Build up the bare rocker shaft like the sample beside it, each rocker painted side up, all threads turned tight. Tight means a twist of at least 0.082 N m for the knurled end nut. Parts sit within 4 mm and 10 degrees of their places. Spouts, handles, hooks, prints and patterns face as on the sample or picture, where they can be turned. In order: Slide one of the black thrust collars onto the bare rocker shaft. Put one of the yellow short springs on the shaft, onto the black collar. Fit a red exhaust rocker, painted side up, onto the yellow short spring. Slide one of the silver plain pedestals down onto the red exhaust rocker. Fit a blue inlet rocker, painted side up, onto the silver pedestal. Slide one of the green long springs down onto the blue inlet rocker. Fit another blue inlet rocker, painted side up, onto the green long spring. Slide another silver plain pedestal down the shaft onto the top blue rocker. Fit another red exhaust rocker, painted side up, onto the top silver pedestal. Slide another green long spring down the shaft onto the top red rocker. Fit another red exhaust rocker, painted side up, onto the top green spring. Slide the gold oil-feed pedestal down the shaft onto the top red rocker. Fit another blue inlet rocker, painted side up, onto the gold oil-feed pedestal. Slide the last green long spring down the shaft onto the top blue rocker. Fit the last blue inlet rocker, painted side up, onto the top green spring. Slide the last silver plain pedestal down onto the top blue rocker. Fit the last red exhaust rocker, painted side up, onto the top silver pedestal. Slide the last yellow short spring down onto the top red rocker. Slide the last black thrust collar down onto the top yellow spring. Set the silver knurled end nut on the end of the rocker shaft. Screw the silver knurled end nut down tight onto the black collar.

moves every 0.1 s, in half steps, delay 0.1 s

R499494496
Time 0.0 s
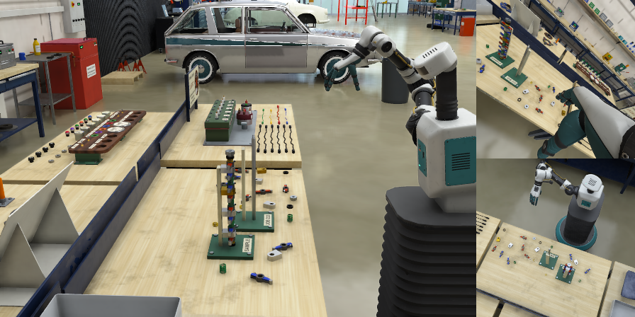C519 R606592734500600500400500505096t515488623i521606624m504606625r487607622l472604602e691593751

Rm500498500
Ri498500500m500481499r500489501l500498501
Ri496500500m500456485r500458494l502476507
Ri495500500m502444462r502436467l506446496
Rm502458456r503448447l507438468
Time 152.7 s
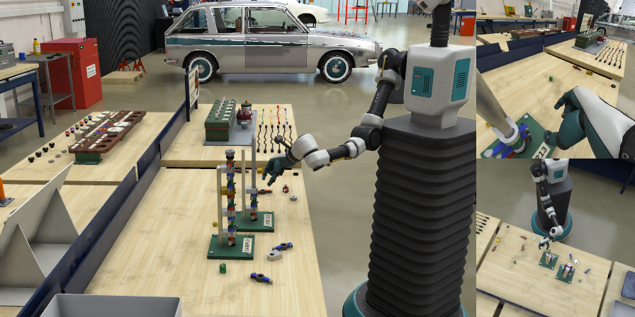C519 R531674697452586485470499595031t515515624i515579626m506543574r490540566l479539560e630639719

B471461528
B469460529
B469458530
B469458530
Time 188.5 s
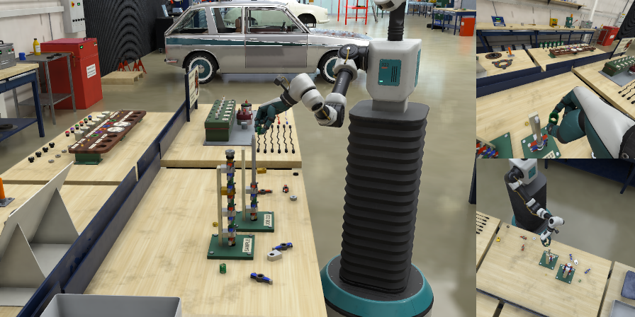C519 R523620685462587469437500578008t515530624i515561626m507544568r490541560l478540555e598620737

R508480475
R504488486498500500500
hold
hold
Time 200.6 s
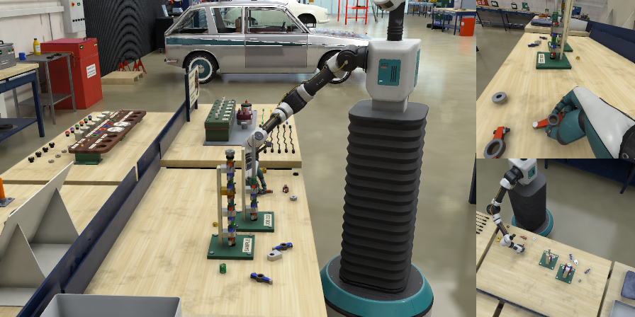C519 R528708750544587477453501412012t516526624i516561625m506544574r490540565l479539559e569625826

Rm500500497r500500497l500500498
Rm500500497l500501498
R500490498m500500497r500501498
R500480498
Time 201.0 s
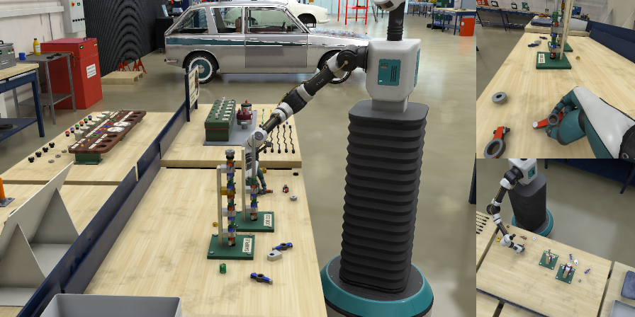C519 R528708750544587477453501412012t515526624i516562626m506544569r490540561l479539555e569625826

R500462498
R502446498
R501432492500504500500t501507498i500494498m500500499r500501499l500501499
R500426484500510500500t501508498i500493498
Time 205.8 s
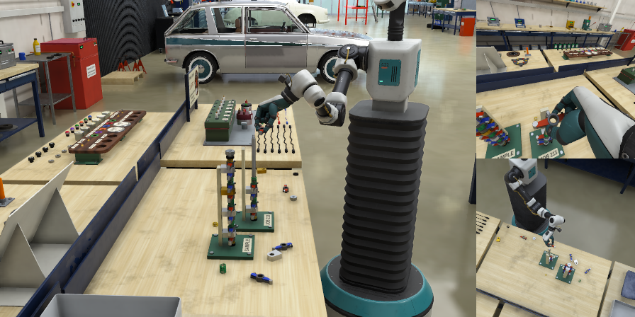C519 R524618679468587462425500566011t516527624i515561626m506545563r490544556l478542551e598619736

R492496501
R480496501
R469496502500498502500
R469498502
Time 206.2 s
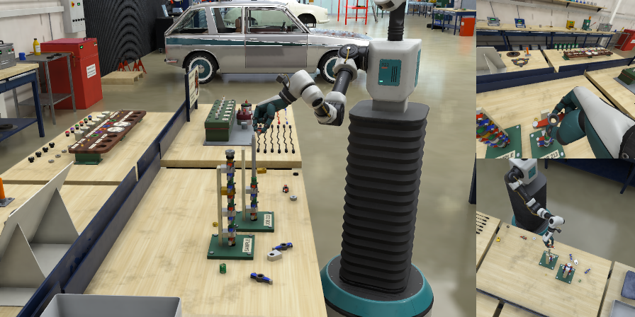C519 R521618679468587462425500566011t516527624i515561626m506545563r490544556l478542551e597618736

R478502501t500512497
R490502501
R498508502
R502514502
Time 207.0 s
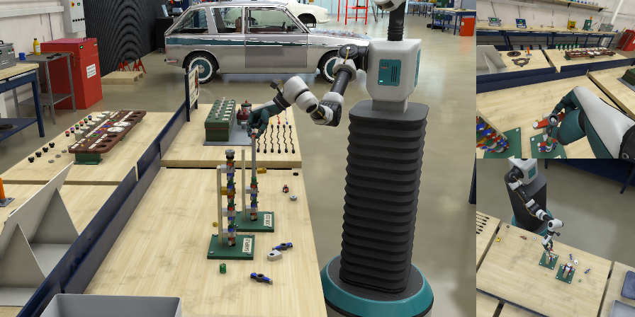C519 R517623679467587462424500565011t515527624i515561626m506545563r490544556l478542551e594619738

R504544503
R504560503
R504580503
R504594503
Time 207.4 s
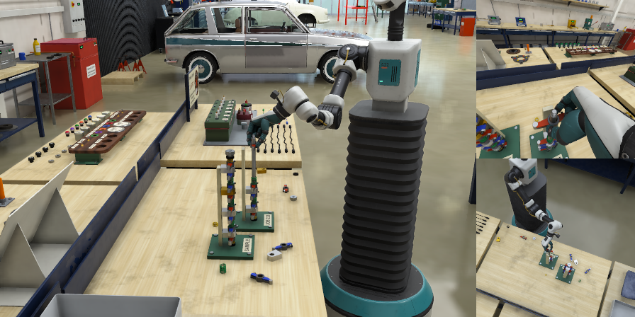C519 R517634679467587462424500565011t515527624i515561626m506545563r490544556l478542551e595622741

R504596503
R504590503
R504572503
R504558501
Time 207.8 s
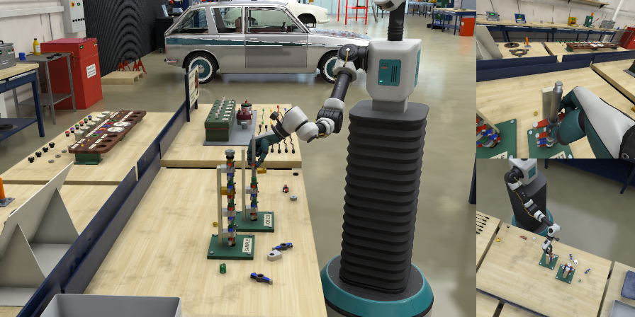C519 R517652679467587462424500565011t515527624i515561626m506545563r490544556l478542551e598628745

R504538501
R504524503
R504508503
hold
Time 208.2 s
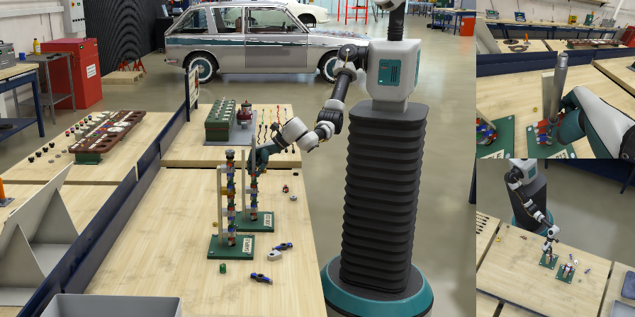C519 R517660679467586462424500565011t515527624i515561626m506545563r490544556l478542551e598629746

hold
Rt500509498i501491498
Rt500503499i500497499
Rt500499500i500501500
Rt500497500i500503500
R502496500t500495500i500505500
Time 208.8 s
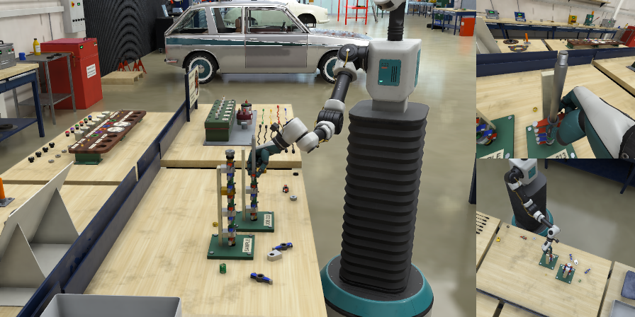C519 R517660679467587462424500565014t515526624i515563626m506545563r490544556l478542551e598630746

Rt500493500i500510499m500498503r500498503l501498502
R502496500t500497500i500507499m500499503r500499503l500499503
Rt499500500i500504500m500499508r500499505l501498506
Rt500502500m500499507r500499503
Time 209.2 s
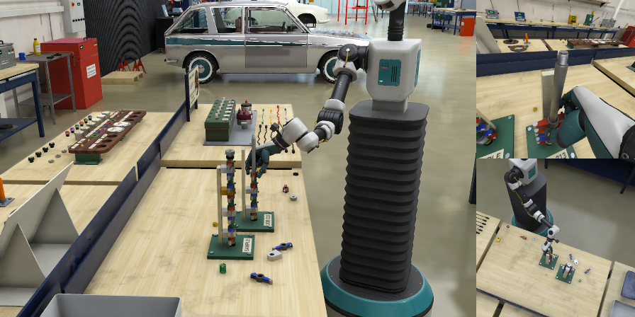C519 R517661679467587462424500565023t515520624i515571625m506544566r490542559l478540553e598629746

R502490502m500500506r500497504l500500502
R504484503t500501500r500498504l500500502
R507474505m500500502r500499504
R513466508m500500502r500500502
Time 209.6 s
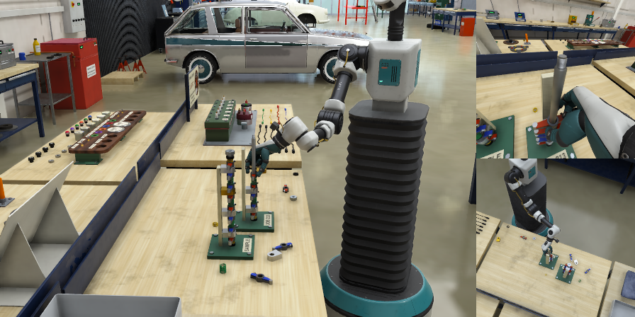C519 R517659679467587462424500565021t515522624i515572626m506544572r490540564l478540557e598629746

R524466518r500501502l501500502
R531472525
R533484525
R524488518
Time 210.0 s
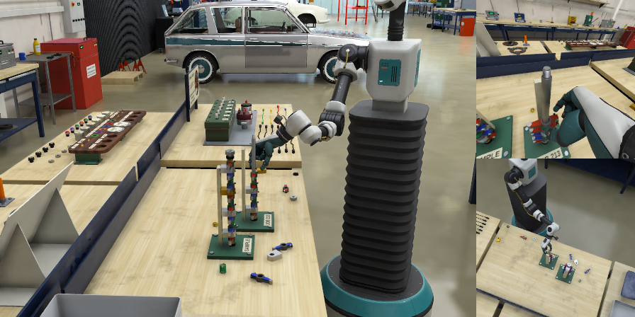C519 R521654683467586462424500565021t515522624i515572626m506543574r490540566l479539560e600632748

R515494508
hold
hold
hold
R501496506t500489500i500510500
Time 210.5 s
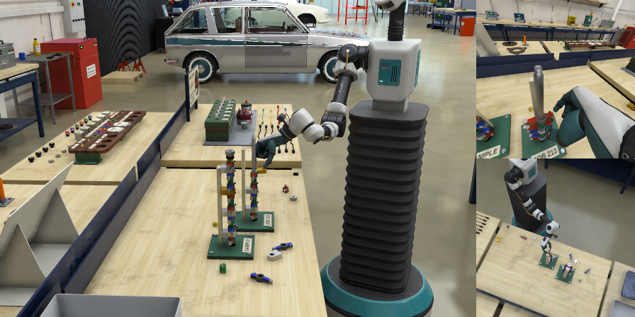C519 R523653684467587462424500565021t515522624i515572626m506543574r490541566l479539560e602634750

R500494512500498500500
R497494518
R497494518500498500500
hold
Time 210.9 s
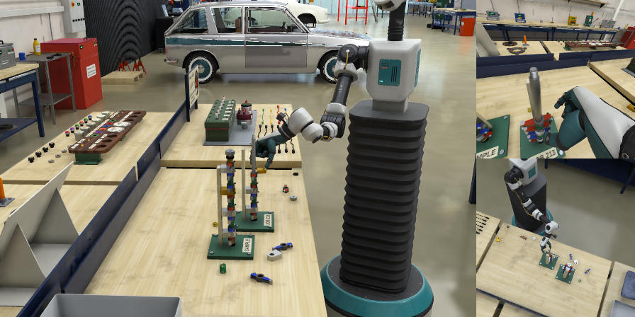C519 R522653686468587462423500564036t515512624i515581626m506543574r490541566l479539560e602635751

hold
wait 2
B502503495
R502496502 B505507487
B508512476
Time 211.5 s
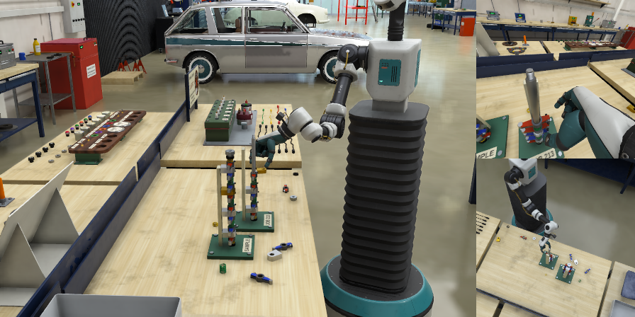C519 R522653687468587462423500564036t515511624i515582626m506543574r490541566l479539560e602636752

B511517466
B515522456
B518526448
B521530441
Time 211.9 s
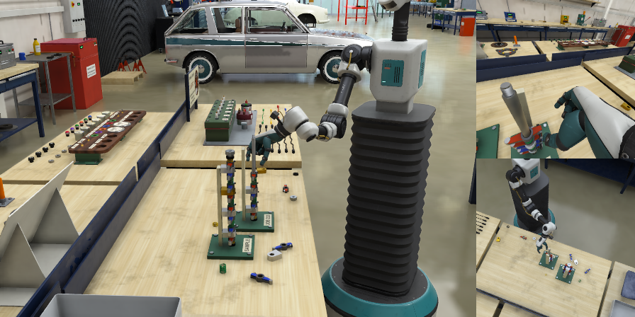C519 R518653695464587465430500571036t515511624i515582626m506543574r490541566l479539560e603636751

B523533434
B525535428
B528538422
B529540419
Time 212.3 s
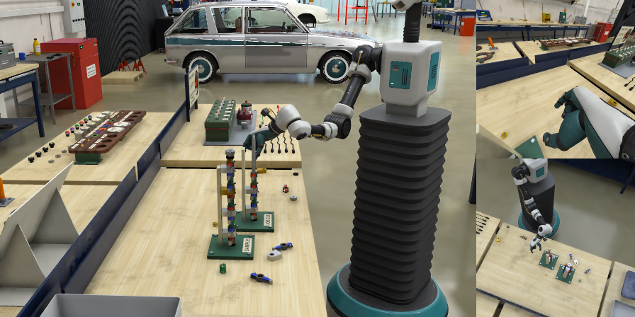C519 R512653710459587472444500583036t515511624i515582626m506543574r490541566l479539560e606636750

B530541415
B531541414
B531541414
B530540417
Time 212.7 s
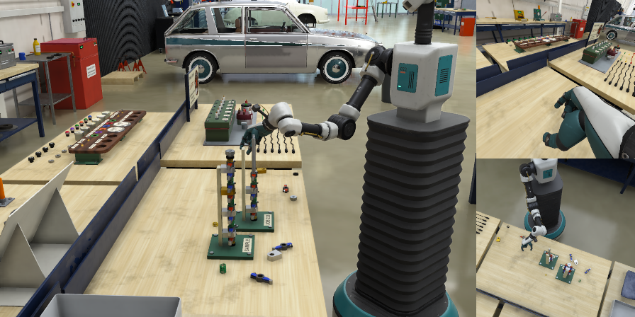C519 R509653731453587483465500594036t515511624i515582626m506543574r490541566l479539560e610636747

B529540419
B527537424
B525535429
B523532435
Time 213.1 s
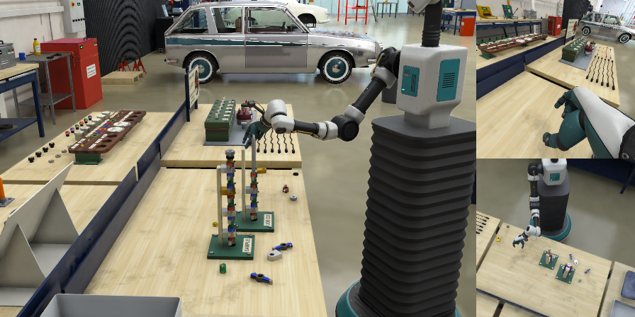C519 R510653751450587494488500599036t515511624i515582626m506543574r490541566l479539560e613636744

B520529441
B517525449
B514521458
B511516468
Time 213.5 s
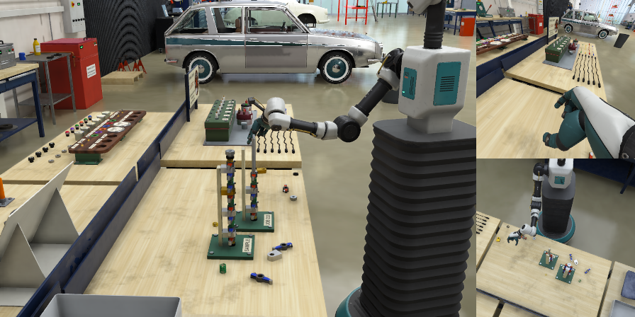C519 R515653766450587503505500600036t515511624i515582626m506543574r490541566l479539560e614636741

B507511478
B504506488
hold
hold
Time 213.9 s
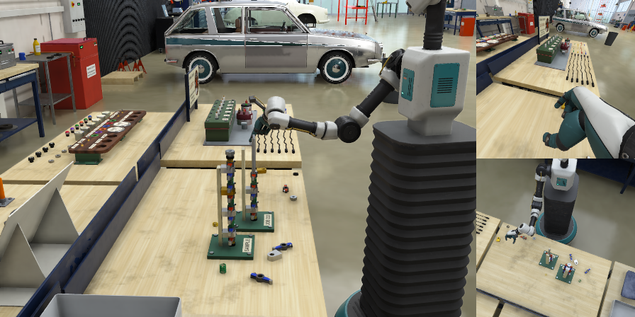C519 R517653771450587506513500599036t515511624i515582626m506543574r490541566l479539560e615636740

hold
hold
hold
hold
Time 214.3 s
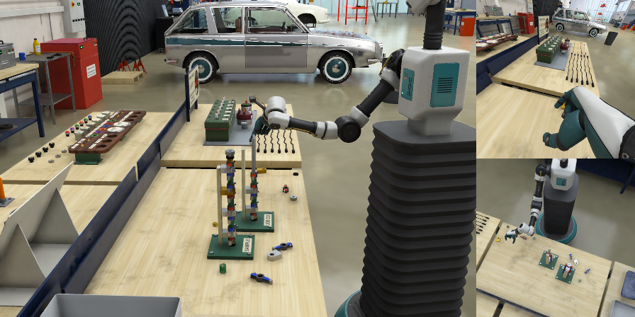C519 R517653772450587506513500599036t515511624i515582626m506543574r490541566l479539560e615636740

hold
hold
hold
R505502504
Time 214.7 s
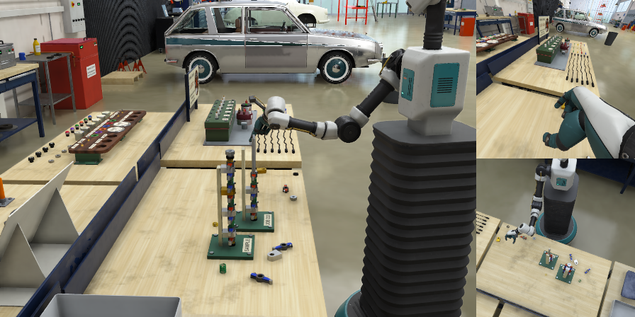C519 R517653772450587506513500599036t515511624i515582626m506543574r490541566l479539560e614636740

R506510511500498500500
R512524523500496500500
R514536536502494501500
R520554550500490503500
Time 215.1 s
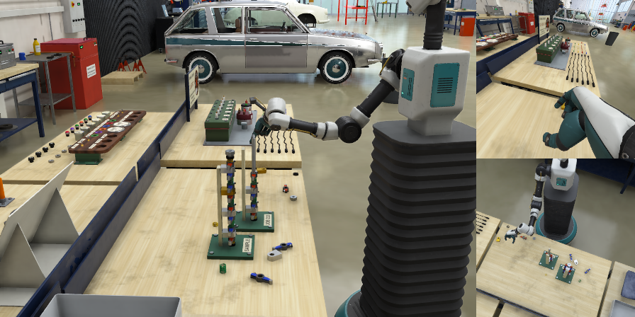C519 R518655774450587506512500599036t515511624i515582626m506543574r490541566l479539560e616637742

R524566564500490503500
R528576572500488503500
R528580575500488503500
R528582575502486501500
